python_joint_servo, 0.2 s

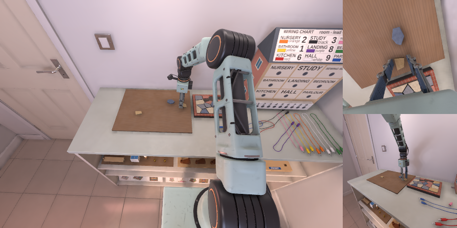R joints 1 57 17 76 -18 50 -61, 626 90 40, 0 0 -100, 99 -16 0, 46. Torso joints 437. Base. Camera -4 137 706, 62 2 -78, 3 -100 0
arm.servo_j([0.024, 0.995, 0.288, 1.318, -0.315, 0.872, -1.071])
arm.gripper.move(0.046)
torso.move(0.437)
base.move(0.000, 0.000, 0.000)

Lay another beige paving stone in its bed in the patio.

arm.servo_j([0.025, 1.000, 0.287, 1.319, -0.316, 0.866, -1.071])
